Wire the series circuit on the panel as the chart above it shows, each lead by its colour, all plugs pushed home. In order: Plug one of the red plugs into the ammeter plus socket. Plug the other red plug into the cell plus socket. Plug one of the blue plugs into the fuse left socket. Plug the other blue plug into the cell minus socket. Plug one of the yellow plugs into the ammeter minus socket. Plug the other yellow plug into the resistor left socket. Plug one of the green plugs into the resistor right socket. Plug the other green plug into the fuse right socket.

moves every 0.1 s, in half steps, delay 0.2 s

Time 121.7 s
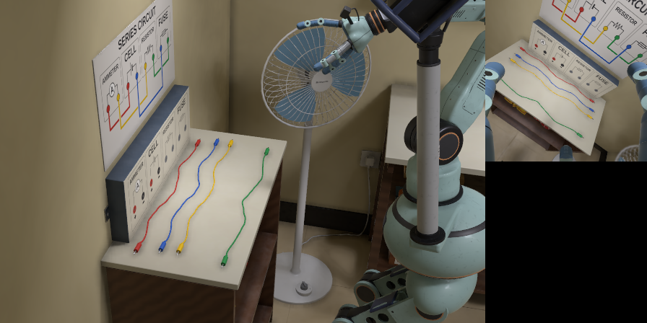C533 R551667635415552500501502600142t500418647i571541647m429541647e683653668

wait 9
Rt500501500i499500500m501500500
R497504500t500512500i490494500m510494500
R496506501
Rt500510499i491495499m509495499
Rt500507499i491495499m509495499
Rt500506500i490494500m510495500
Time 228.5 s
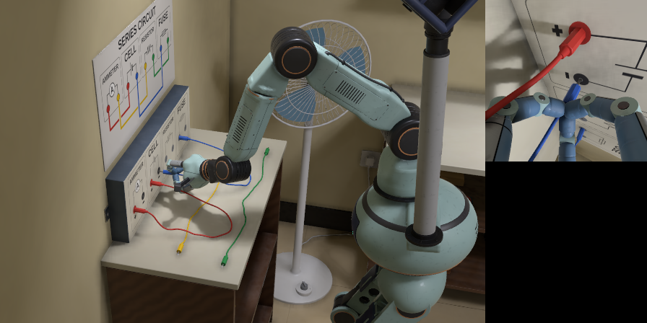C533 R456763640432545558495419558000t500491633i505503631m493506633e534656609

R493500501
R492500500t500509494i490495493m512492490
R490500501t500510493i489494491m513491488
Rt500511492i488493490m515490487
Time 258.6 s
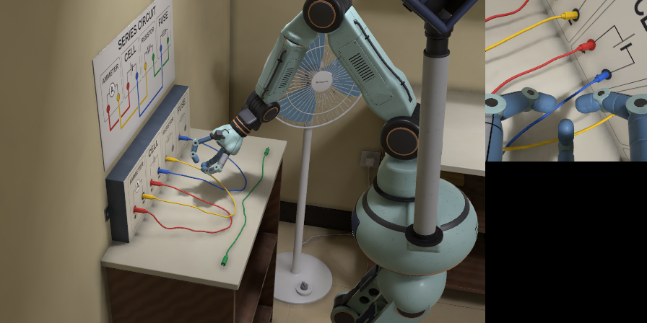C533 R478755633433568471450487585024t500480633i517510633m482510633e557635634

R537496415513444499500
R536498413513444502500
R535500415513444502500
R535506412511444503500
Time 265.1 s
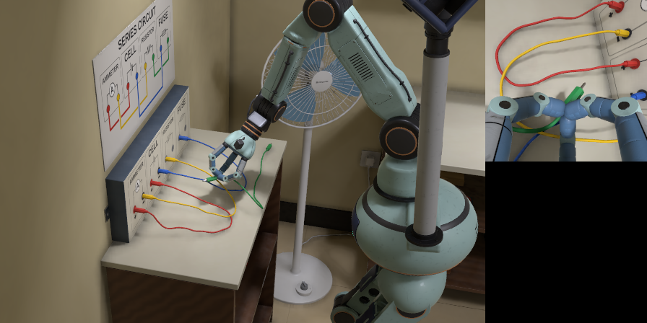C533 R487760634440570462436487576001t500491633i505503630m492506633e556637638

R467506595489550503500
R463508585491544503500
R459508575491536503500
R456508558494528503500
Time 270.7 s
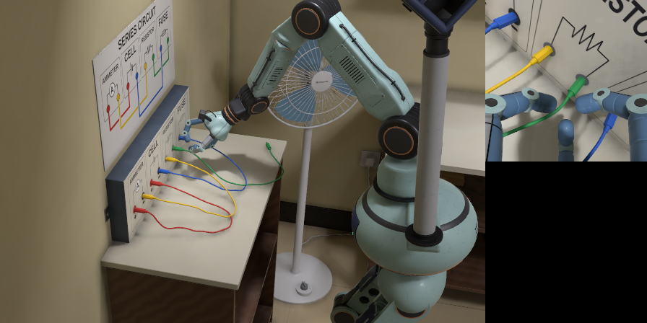C533 R467760673424564495493500600024t500480633i517510632m482510632e552646649

R577484526512538489500
R580488532513544488500
R580490537513550485500
R578494539510550482500
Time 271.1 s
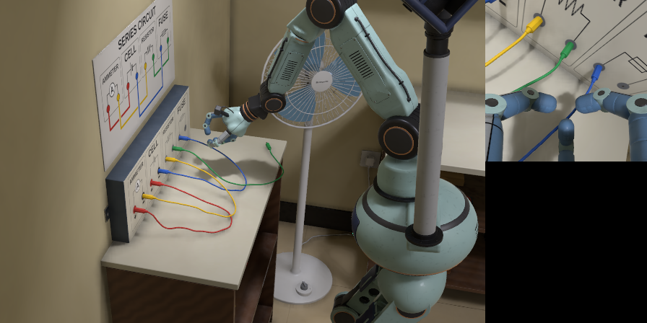C533 R485755678429568520519491598024t500480633i517510632m483510632e562634641

R577498540509550480500
R574504543506550480500
R571512546503550480500
R568522545500546480500
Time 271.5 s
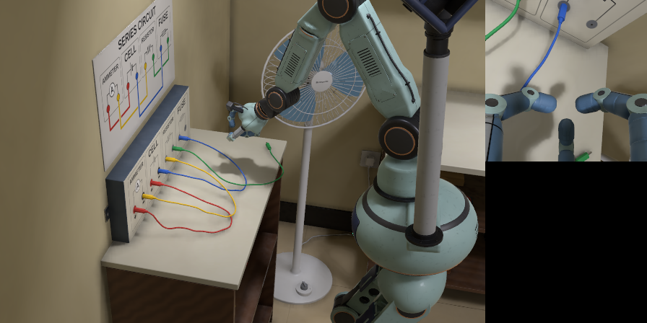C533 R500754687448572545548481586024t500480633i517510632m483510632e565631637

R560534545500540483500
R550542544499532487500
R537548539499524490500
R525548532499516493500
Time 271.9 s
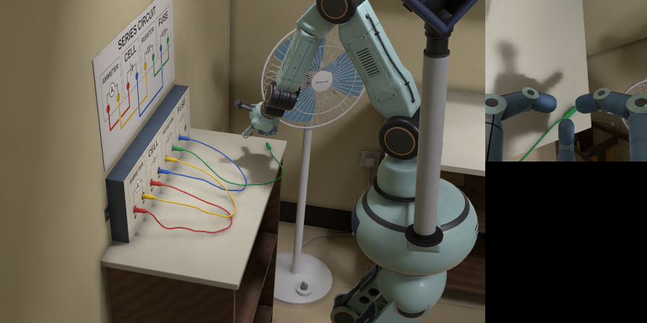C533 R517760698477577559572472564024t500480633i517510632m483510632e562634640

R516546523499510496500
R508538517
R504522510
hold
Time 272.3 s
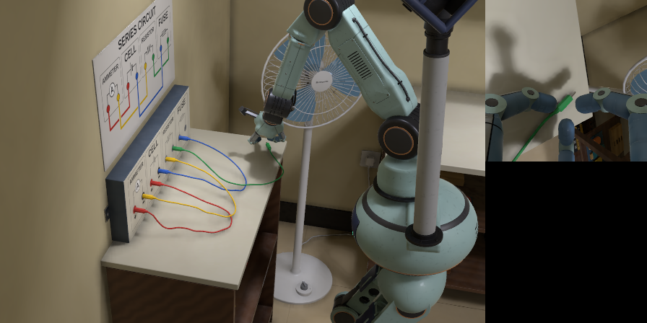C533 R523769704487579560577470556024t500480633i517510632m483510632e557639646

R500500500
hold
R501502499
R510512502500498500500
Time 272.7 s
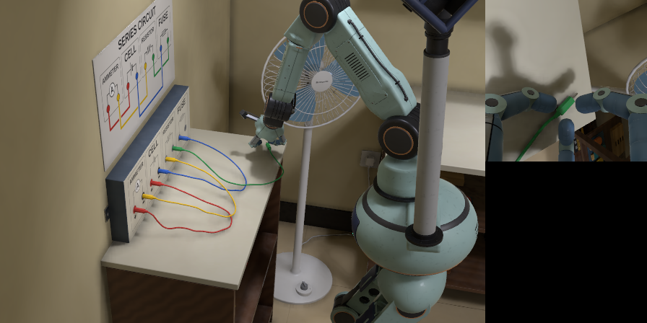C533 R523772705487579560577470556024t500480633i517510632m483510632e556642647

R521522505500496500500
R522528506
R517532506501498499500
R508528503
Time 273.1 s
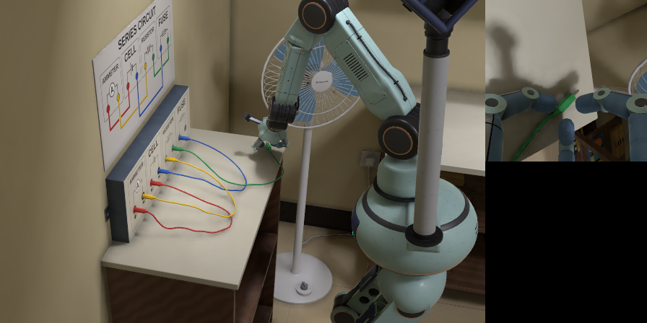C533 R527776706486579560576470558024t500480633i517510632m483510632e555644650

R503520500500498500500
R501510499
R503508500500500500500
hold
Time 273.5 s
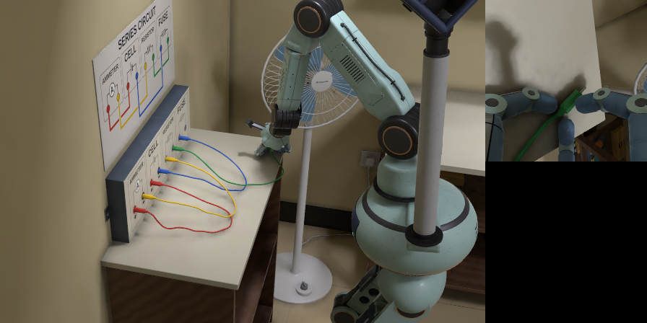C533 R527780706485579560575469558023t500481632i517510632m483510632e553647653

hold
Rt500504500i496498500m503497500
hold
Rt500504500i496498500m503497500
Rt500503501i496498500m503497500
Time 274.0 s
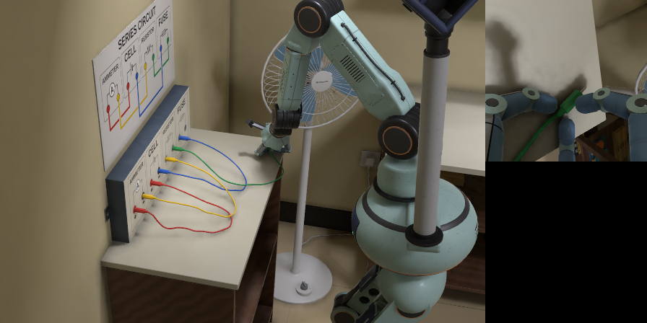C533 R528780706485579560576470558022t500481632i516510632m484510632e553647653

Rt500503501i496498500m503497500
Rt500503501i496497501m503497501
Rt500504500i496497500m503497500
Rt500504500i501500500m504497500
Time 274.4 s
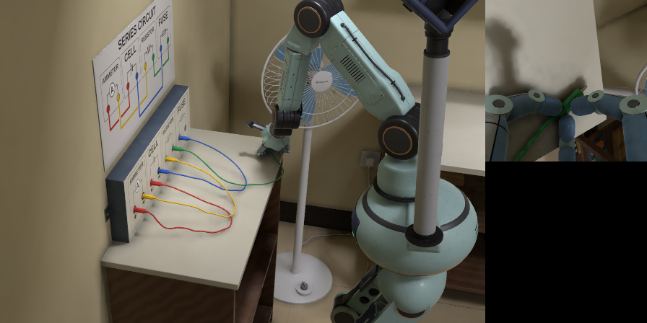C533 R528780706485579560575470558011t500486632i511507632m488508632e553647653

Rt500500499i499500500m501499500
Rt500502498i496498497m503498497
Rt500503498i493496496m504497496
Ri494497497
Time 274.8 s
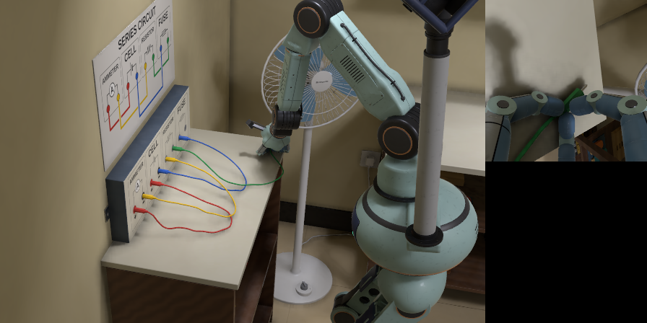C533 R528780706486579560575469558007t500489632i511506633m491506633e552647653

R499498501
R499488501t500503498i497498499
R500478500i497498499
R500472500i496498498m505496496
R500472500t500503498
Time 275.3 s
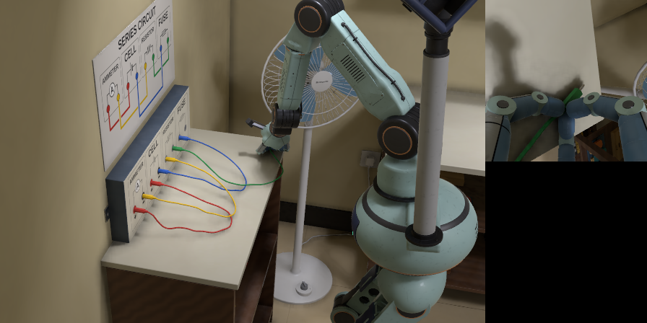C533 R528778707486579560575469558004t500489632i508504631m491506632e554645652

R500472500t500503498
R500478500i499499500m504497498
R500488500i498499499m505496497
hold
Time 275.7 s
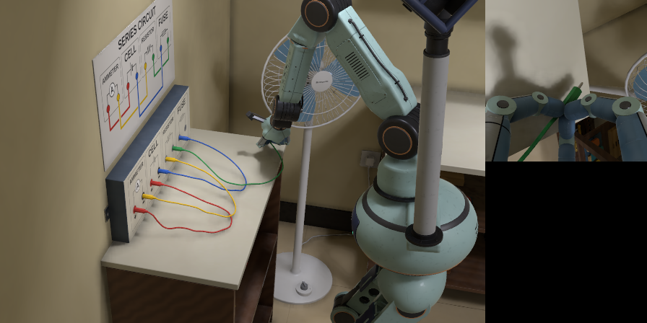C533 R528772707486579560575469558002t500490632i506503630m492506632e557641649

Rt500504498
hold
R496486498500496500500t500506496i496498497m507495494
R486462494501490501500t500507495i493496495m510493492
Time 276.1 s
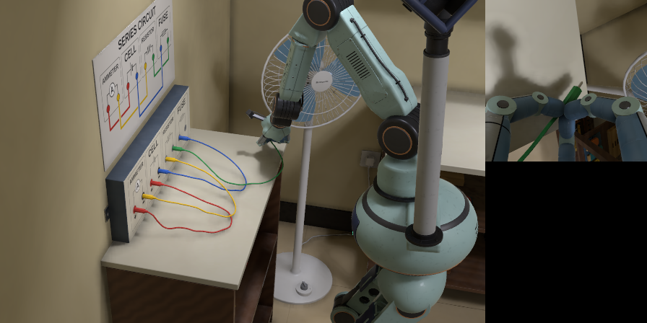C533 R528772707486579560575469558002t500490632i506503630m492506633e558641649

R473450489504480504500t500505497i497498498m506495495
R459458489506468506500t500506496i495498497m508494494
R445472492504458507500t500507496i494497496m509493493
R436484494504450510500t500508495i493496495m511493492
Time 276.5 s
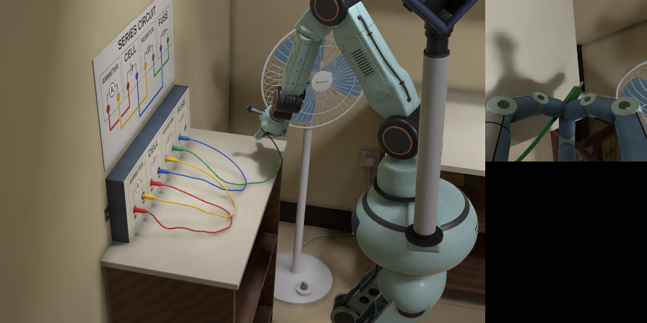C533 R522763705475576559566469568001t500490632i505503630m492506633e563635645

R432490496504446513500t500509494i491495494m512492490
R428498494502444514500t500510493i490494492m514491488
R427502495500446514500t500511492i489494491
R425506497498448513500m515490487
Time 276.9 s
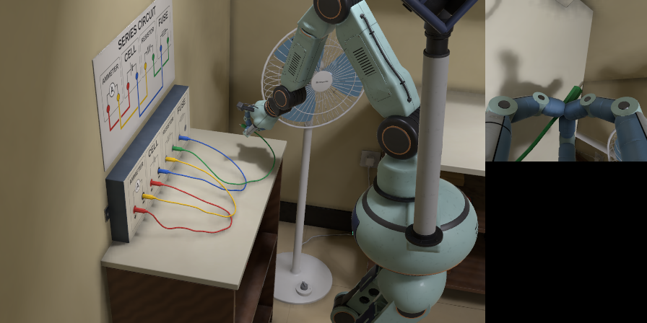C533 R508760703451572549542470586001t500490633i505503630m492506633e564635647

R424508498497452511500
R421508501496458510500
R423510507496466510500
R430510508497476508500
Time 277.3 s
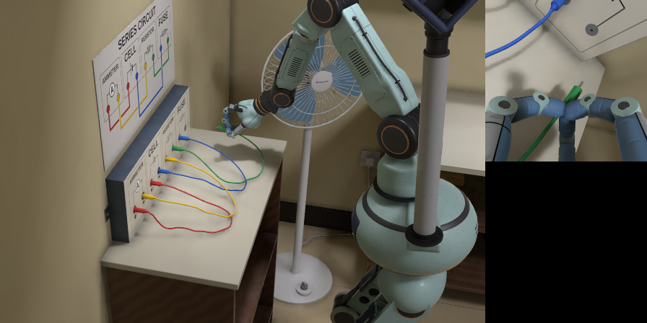C533 R489761702430568523507474596001t500490633i505503630m492506633e560643656

R442510509498484504500
R452510507499492501500
R467506506499496501500t500510493i491495493m513491489
R486502502t500508495i493496495m511492491
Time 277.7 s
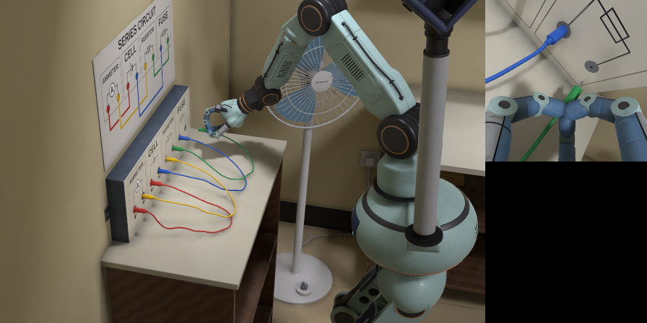C533 R476763703426566513495475597001t500490633i505503630m492506633e556649660

hold
hold
hold
R496496501503504500500
R490492501506506500500
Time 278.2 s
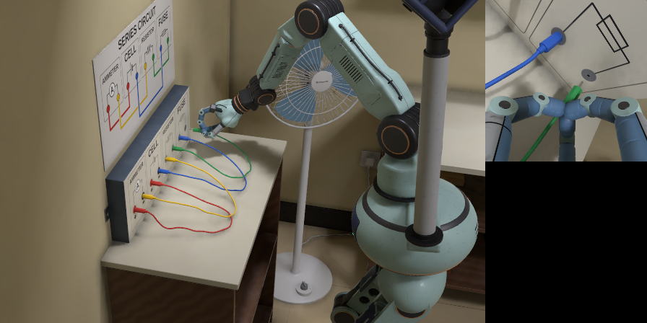C533 R473763703425565512494475597001t500491633i505503630m492506633e554651660

R489494500
R490498501
R490504504
R491506505
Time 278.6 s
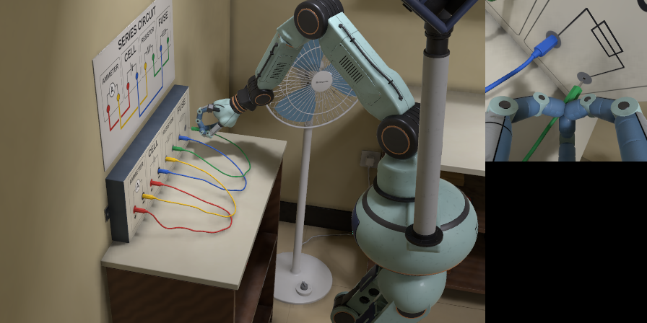C533 R472762704426565515497473596001t500491633i505503630m492506633e553651659

R493502504
R493498501
R494498500
R493498501
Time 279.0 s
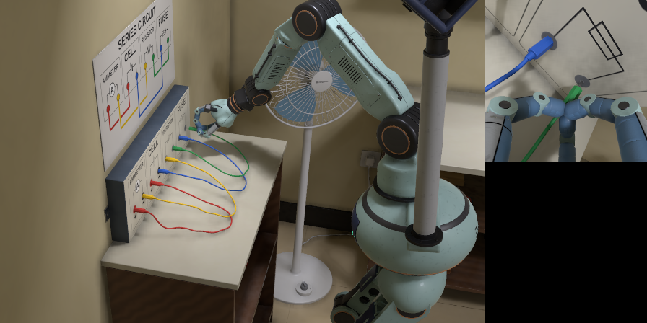C533 R470763705426565515497473596001t500491633i505503630m492506633e553652659

Rt500509493i491495493m512492489
Rt500510492i490494492m514491488
Rt500511492i489494491m515490487
hold
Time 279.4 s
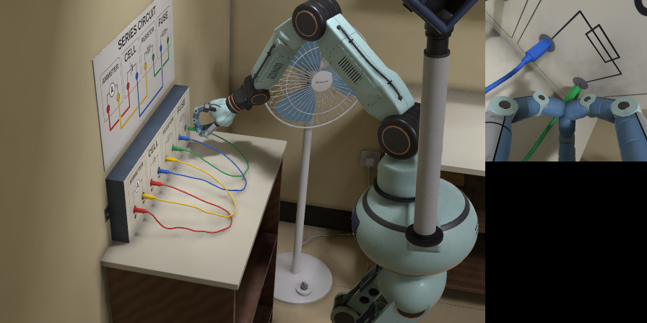C533 R469763705426565516497473596001t500491633i505503630m492506633e552652659

R494500500t500513491i487493489m516489485
R492500500t500514490i486492488m518489484
R489500503
R484500504m518488483
R486502502
R483500502
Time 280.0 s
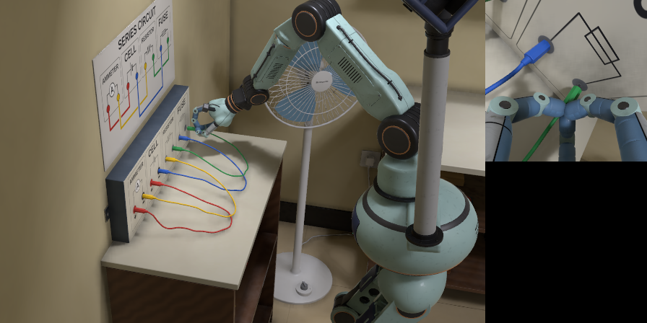C533 R468763705426565516497473596001t500491633i505503630m492506633e552652659

R480500502
R480500502
R484502504
hold
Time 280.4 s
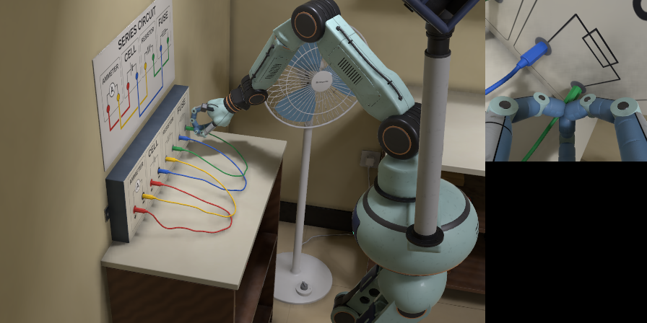C533 R467763705426565516497473596001t500491633i505503630m492506633e551653659

hold
R493500501
R497500500
hold
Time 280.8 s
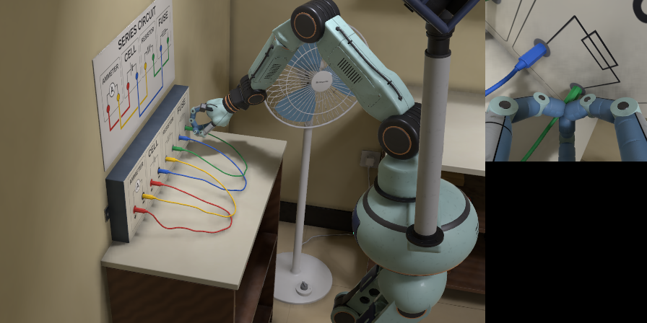C533 R467763705426565515496473596001t500491633i505503630m492506633e551653659

hold
R500500500
R503500500
R506500500t500508492i492495492m512492488
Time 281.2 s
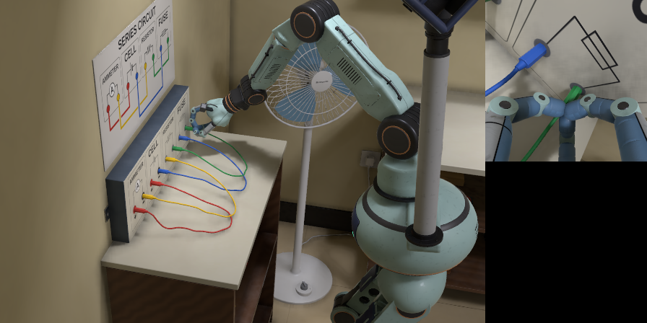C533 R467763705426565516497473596000t500491633i505503630m492506633e551653659

R509500497t500497497i503502498m500498495
R510500496t500490501i511506502m492503499
R511496497t500489502i512507503m490504501
R518488496t500492501m492505502
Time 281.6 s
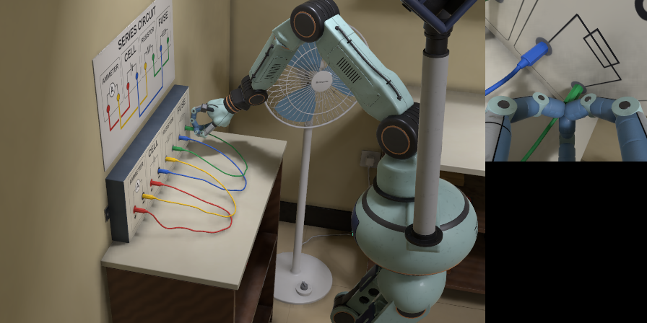C533 R468763705426565516497473596002t500490631i506503629m492505631e552653659

R530480491
R543470484t500500499
R551460479t500496500i504503500m495502500
R557448470499500499500t500487502i514508505m485508505
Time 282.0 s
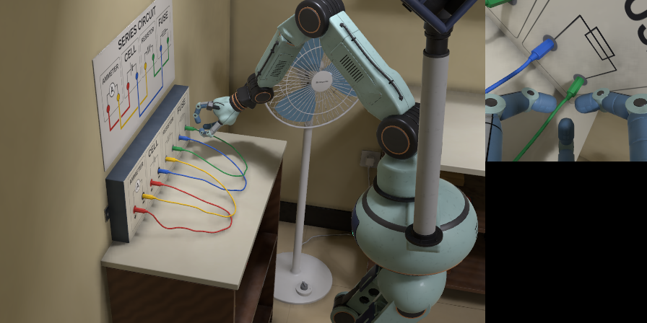C533 R473760703425565516497473596023t500480633i517510633m483510633e554649658

R562440463t500484508i518510511m482510511
R559438460500500497500t500485510
R553442460
R548446463
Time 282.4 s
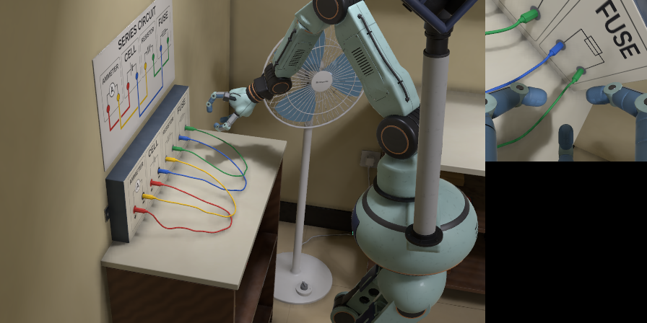C533 R486748696426565516497473596055t500466638i532518641m468518641e564637651

R540452467t500498501
R530462474497500497500t500499500
R522472479t500499500
R512484489
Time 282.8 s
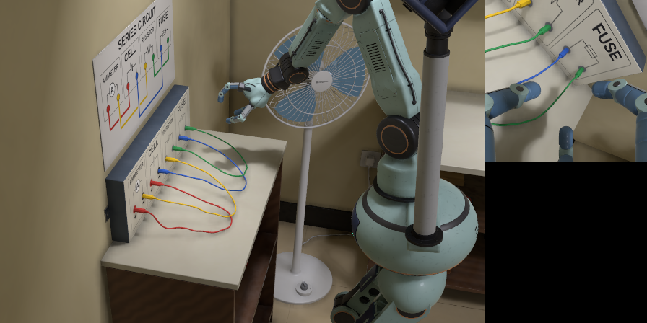C533 R496736688426566516497473596065t500460644i536520644m464520643e576627641

hold
R500500500
hold
hold
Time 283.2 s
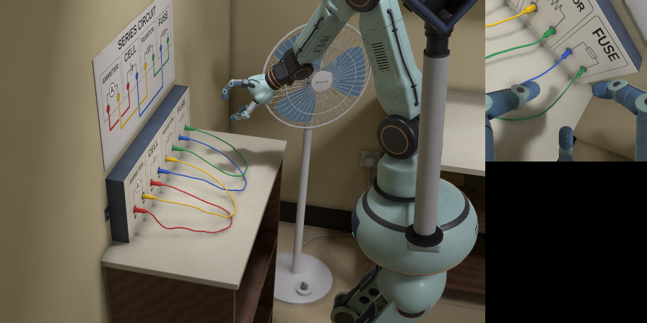C533 R498733686427567515497474596066t500459644i536520644m464520643e580624637

hold
hold
hold
hold
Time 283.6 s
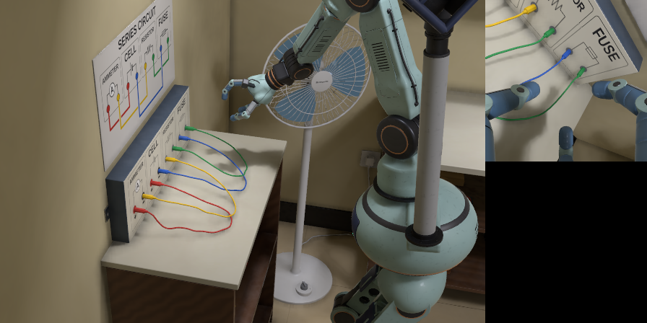C533 R498733686427567515496474596066t500459644i536520644m464520643e580624637

hold
hold
hold
hold
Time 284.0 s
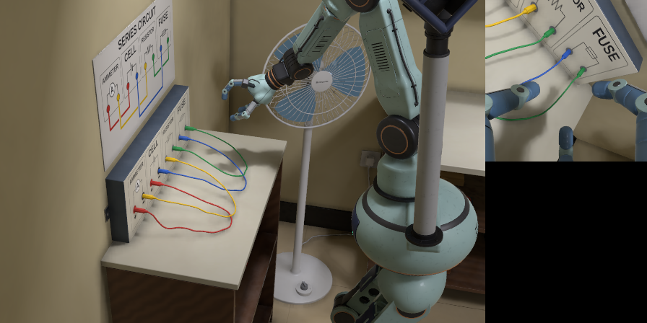C533 R498733686427567515496474596066t500459644i536520644m464520643e580624637

done
